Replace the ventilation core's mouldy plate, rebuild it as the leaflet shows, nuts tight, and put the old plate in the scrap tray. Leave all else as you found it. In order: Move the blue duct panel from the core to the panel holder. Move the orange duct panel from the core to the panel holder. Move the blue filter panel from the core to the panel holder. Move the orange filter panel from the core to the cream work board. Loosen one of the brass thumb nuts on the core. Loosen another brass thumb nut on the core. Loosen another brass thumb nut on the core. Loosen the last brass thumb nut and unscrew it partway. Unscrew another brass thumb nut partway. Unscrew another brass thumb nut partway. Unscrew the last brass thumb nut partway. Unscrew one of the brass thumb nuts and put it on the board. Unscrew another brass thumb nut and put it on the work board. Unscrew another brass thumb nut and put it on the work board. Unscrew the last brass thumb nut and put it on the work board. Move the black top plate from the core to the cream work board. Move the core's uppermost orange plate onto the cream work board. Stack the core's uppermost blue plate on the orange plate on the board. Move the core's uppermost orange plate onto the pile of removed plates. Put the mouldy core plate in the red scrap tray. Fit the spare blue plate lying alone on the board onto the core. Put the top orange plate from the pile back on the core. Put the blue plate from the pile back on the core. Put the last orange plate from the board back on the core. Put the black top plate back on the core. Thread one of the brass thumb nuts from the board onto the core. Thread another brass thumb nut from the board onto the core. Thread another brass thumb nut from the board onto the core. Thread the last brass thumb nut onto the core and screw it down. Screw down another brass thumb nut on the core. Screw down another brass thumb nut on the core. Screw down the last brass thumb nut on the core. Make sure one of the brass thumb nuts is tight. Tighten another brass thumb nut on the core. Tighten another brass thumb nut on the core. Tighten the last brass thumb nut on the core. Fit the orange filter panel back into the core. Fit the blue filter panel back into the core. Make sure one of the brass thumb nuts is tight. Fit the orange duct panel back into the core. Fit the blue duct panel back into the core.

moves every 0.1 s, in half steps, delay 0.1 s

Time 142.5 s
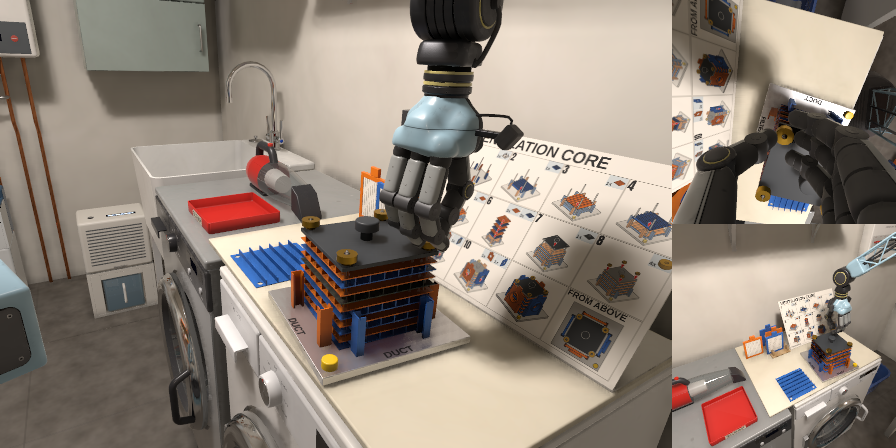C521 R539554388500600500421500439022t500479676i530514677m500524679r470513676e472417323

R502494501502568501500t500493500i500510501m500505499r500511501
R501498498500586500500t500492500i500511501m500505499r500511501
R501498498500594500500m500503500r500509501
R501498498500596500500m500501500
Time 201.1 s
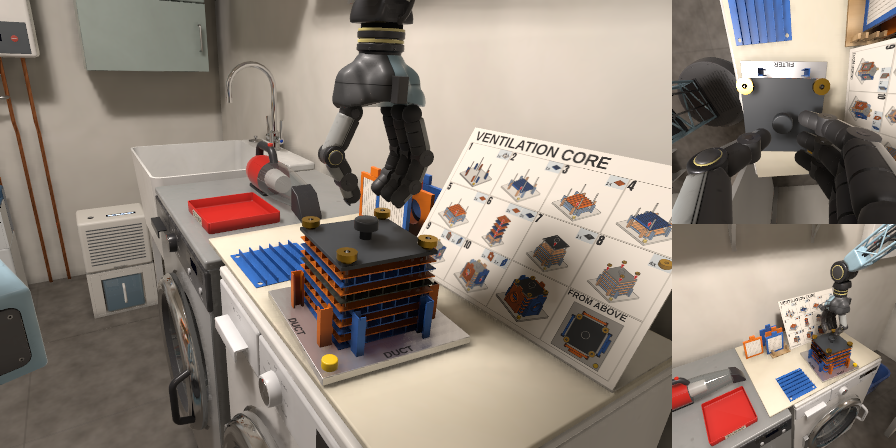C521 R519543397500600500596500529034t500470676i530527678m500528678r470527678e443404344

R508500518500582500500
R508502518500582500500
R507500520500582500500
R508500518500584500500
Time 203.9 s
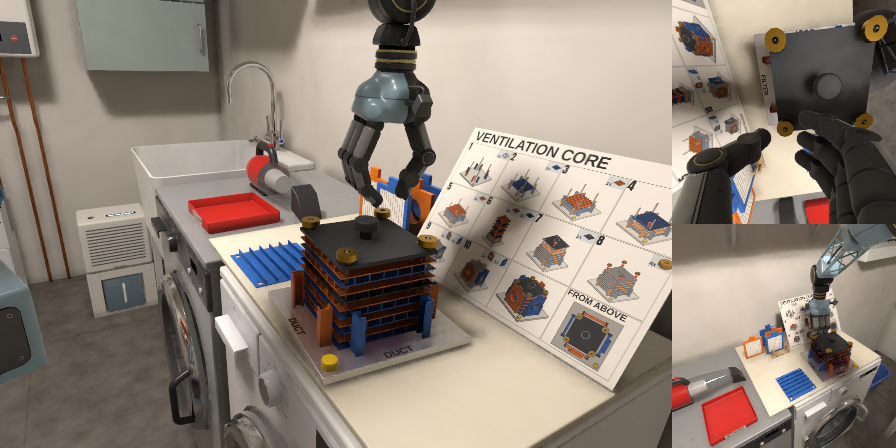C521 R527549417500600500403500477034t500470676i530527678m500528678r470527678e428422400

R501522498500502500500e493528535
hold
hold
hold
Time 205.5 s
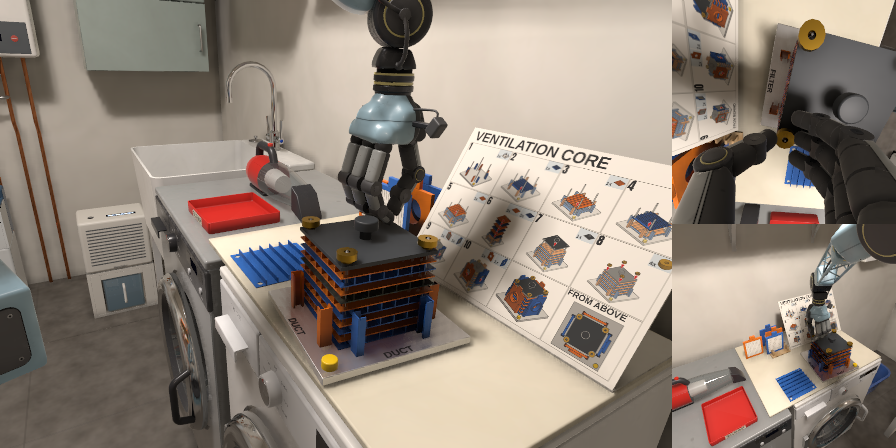C521 R527556417500600499422500438021t500479674i530517676m500523678r470518676e429427406

R496500500502402501500i500499500
R496500500500402500500m500492498
R497500498500402500500t500509498
R497500498500402500500i500499500
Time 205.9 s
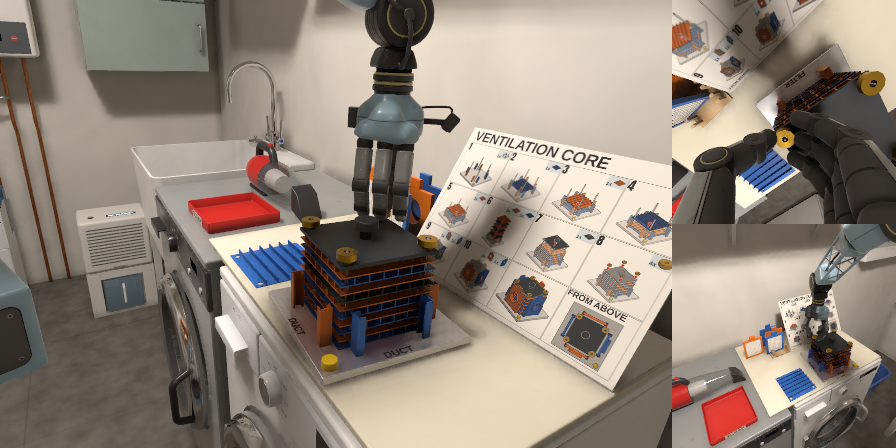C521 R527556417500600499483499401021t500479674i530516676m500523678r470516676e434421397

R495500497500402500500m500491498r500499500
R496500495500402500500t500509497
R496500495500402500500t500510497i500499500m500490498
R497500494502404501500r500499500
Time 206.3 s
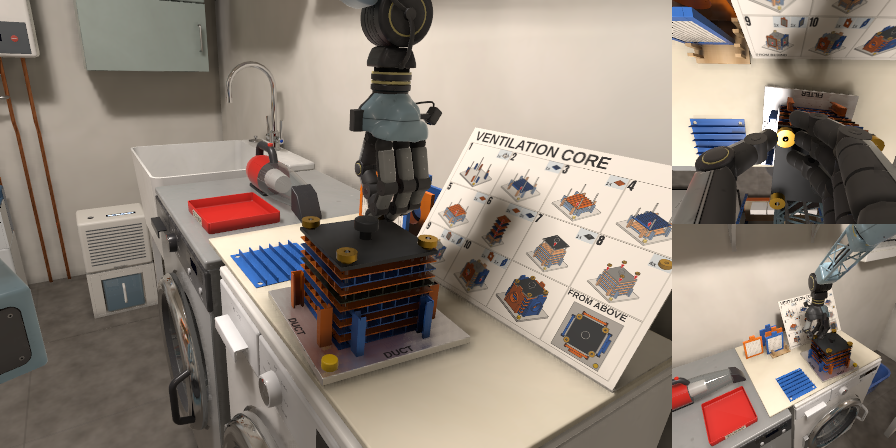C521 R526556418500600499553499415021t500479675i530515676m500524678r470515676e438417388

R497500494499406502500i500499500m500489497
R500502493499408502500i500499500r500499500
R500502493500408500500r500499500
R500500493500406500500i500499500m500488497
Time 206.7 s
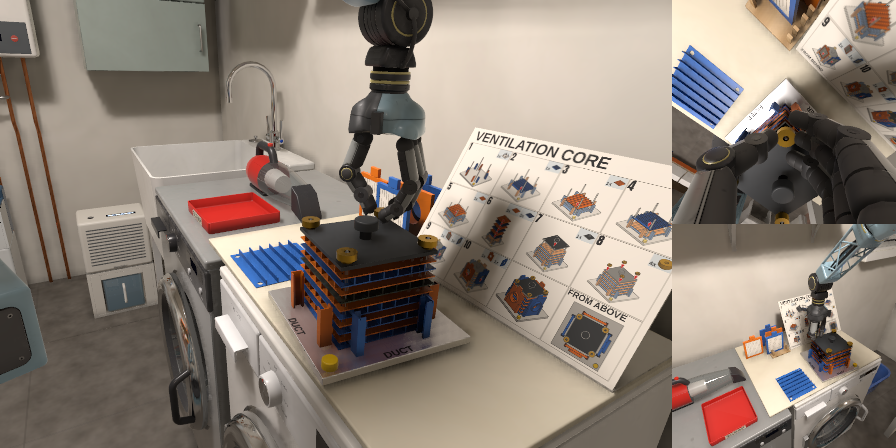C521 R526556417500600499595500470020t500480675i530514676m500524679r470514676e442415381

R501502494500406500500r500499500
R503502495500406500500i500499500m500487496
R504500493500406500500
R504502493499408502500
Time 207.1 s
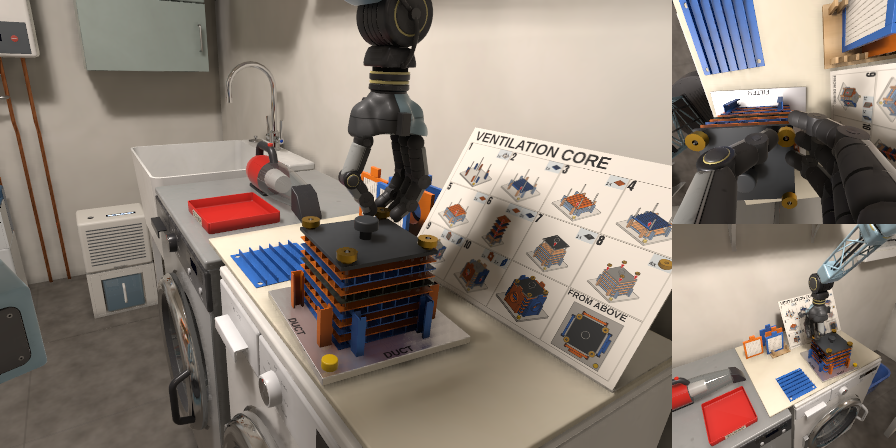C521 R526556417500600500592500539020t500480675i530514676m500524679r470513676e446413374

R503502495499408502500
R505502496500406500500
R505502496500406500500
R504502498500406500500
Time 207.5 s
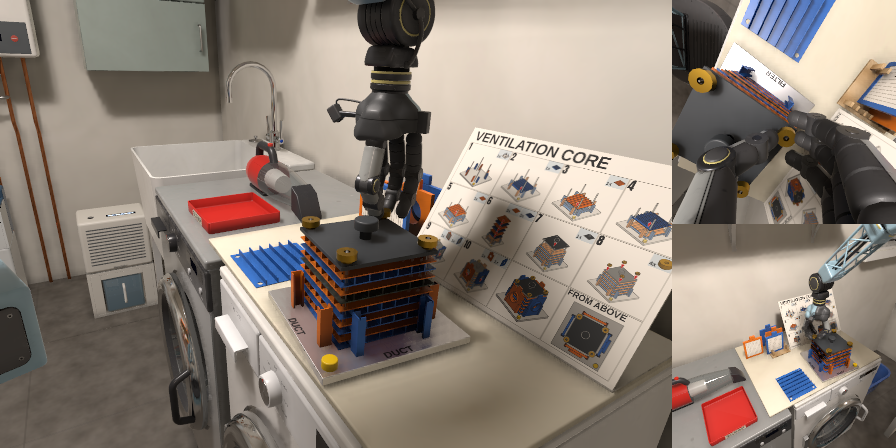C521 R526556416500600500546500589020t500481675i530513676m500524679r470513676e450413369

R504502498500408500500
R504502498500408500500
R503502499500406500500
R503502499500406500500
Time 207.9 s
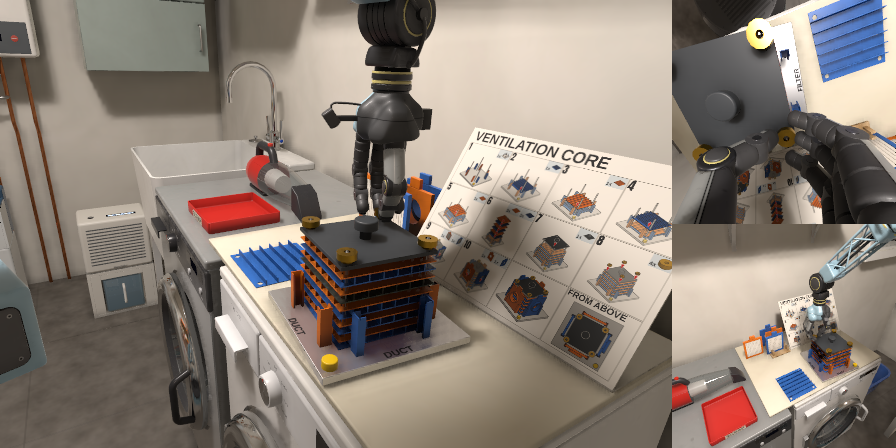C521 R526556416500600500478500598020t500481675i530513676m500524679r470513676e454413363

R503502499500408500500e518504481
R503502499499408502500
R502502501499406502500
R502502501500406500500
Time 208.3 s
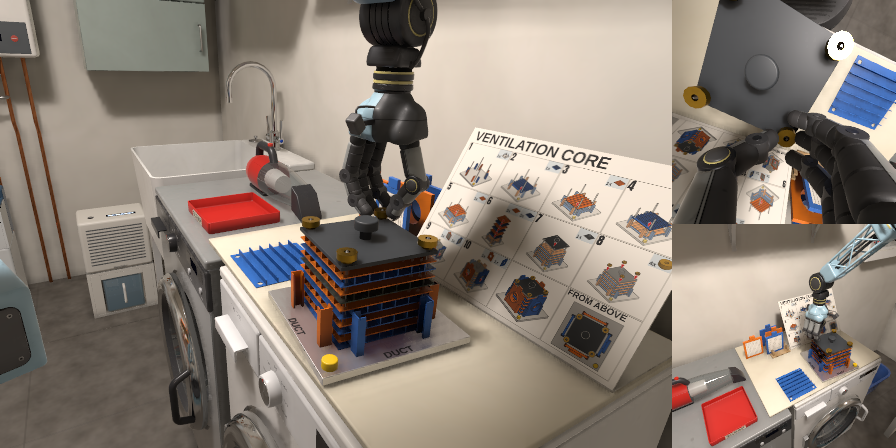C521 R527556416500600500421500561020t500481675i530513676m500524679r470513676e458413358

R500502500500408500500
R500502500500408500500
R500502500500406500500
R500502500500406500500m500485496r500499500
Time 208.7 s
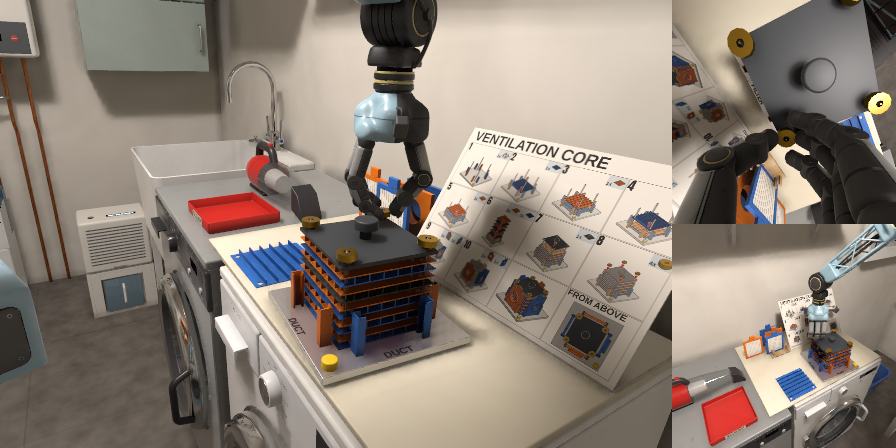C521 R527556417500600500400500496020t500481675i530513676m500524679r470513676e463414353

R498502499500416500500
R498502499500450500500
hold
hold
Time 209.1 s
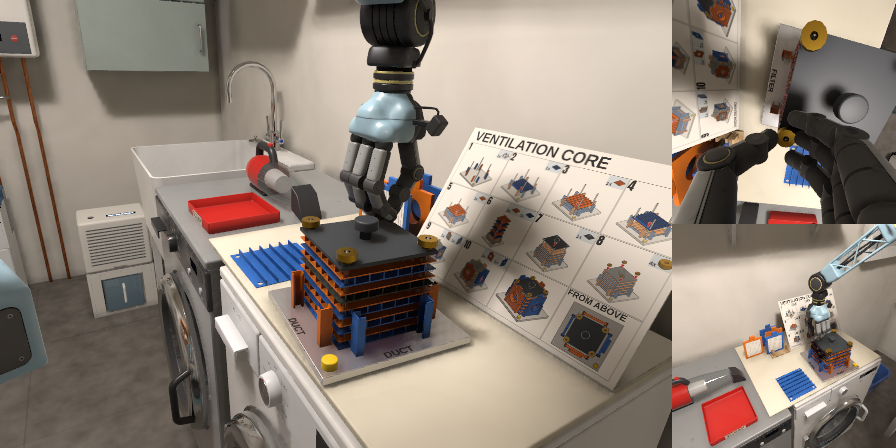C521 R527556417500600500418500442020t500480675i530513676m500524679r470512676e467416348

Rm500487496
Rt500504499m500494498
R498500499t500499500m500500501
R499502497i500501500m500501500r500501500
R499504497
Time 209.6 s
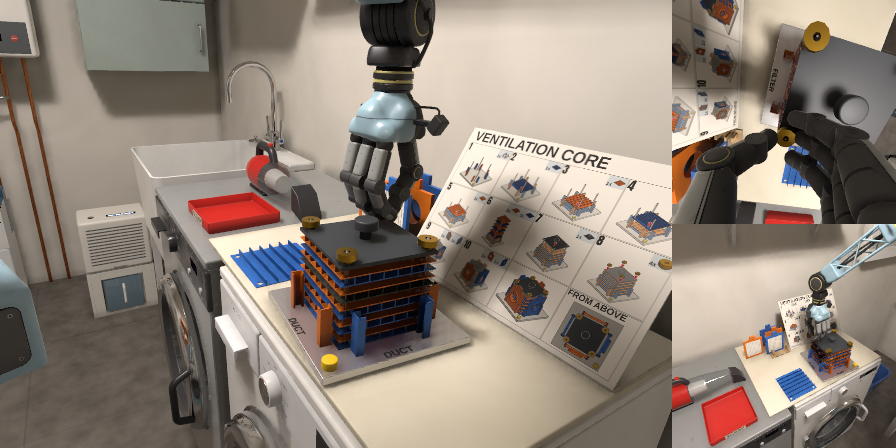C521 R527556417500600500419500442022t500479675i530513676m500525680r470512676e467416348

Rt500500499i500502500m500501499r500502500
Rt500499500i500503500m500502500r500503500
Rt500495500i500507501m500505500r500507501
Rt500491500i500510501m500505499r500511501
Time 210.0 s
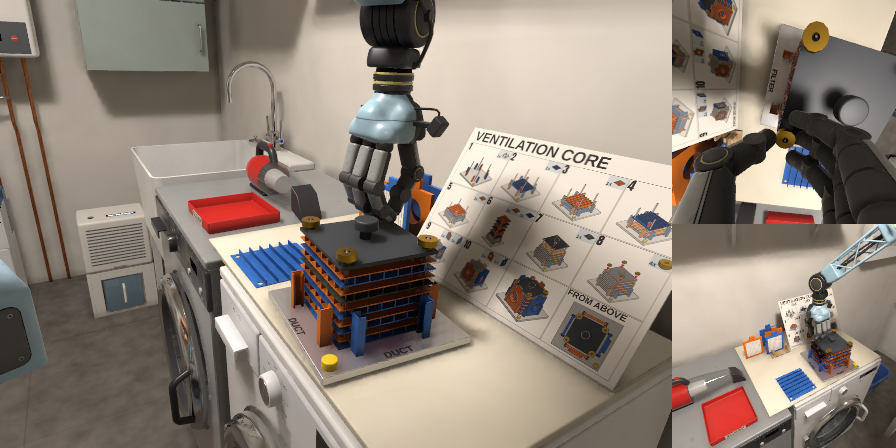C521 R527556417500600500418500442025t500477675i530516676m500526679r470515676e467416348

Rt500490500i500510501m500502499r500511501
Rt500495500i500507501m500499499r500508501
Rt500499501i500504501
hold
